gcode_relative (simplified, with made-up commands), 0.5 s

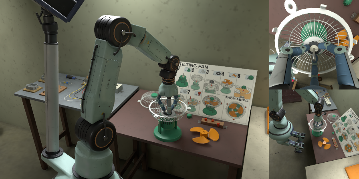R 381 -49 149, 1 0 -100, 16 -99 0, 30, tips 0 -22 144, 23 8 144, -18 13 144. Base. Camera -505 -633 797, 66 60 -45, 65 -76 -5

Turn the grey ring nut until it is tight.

G91 G1 X0.2 Y0.9 Z-0.7 A-0.1 B-0.1 C-18.7 S16.2
